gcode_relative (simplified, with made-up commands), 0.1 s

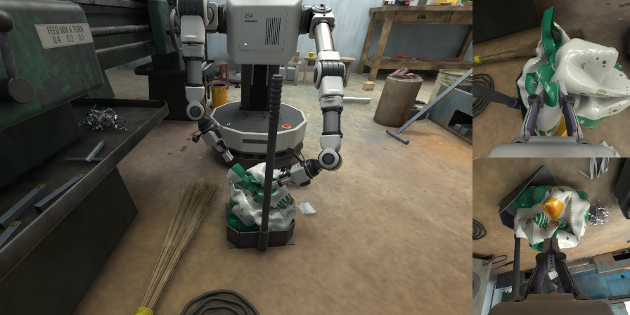R 540 -106 271, 4 52 -85, -94 30 14, 0. L 607 71 206, -7 -82 -57, -96 21 -18, 20. Camera 1303 -1 733, -85 -8 -52, -10 100 0

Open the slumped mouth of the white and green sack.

T2 G91 G1 X-0.6 Y-0.3 Z-0.2 A-0.1 B0.1 C0.0 S59.9
